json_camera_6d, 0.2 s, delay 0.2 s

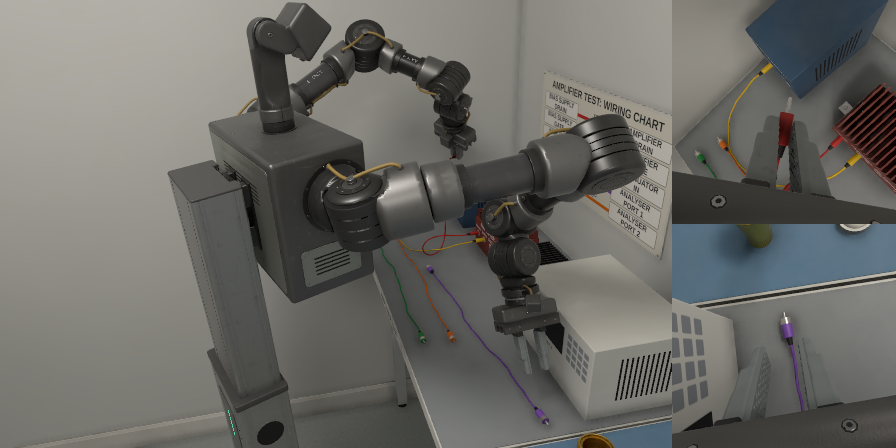R 380 268 1008, 19 98 -2, -97 19 -14, 26. L 351 -206 1536, 25 50 83, 68 52 -52, 11. Base. Camera 836, -11 -89 -45
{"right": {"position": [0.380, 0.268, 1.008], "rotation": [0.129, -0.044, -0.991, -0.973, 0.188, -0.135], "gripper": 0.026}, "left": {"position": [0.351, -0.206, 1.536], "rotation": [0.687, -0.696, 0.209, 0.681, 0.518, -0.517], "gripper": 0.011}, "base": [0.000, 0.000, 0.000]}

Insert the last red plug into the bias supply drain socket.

{"right": {"position": [0.380, 0.268, 1.008], "rotation": [0.129, -0.045, -0.991, -0.973, 0.188, -0.135], "gripper": 0.026}, "left": {"position": [0.329, -0.188, 1.618], "rotation": [0.850, -0.496, -0.177, 0.304, 0.736, -0.605], "gripper": 0.000}, "base": [0.000, 0.000, 0.000]}
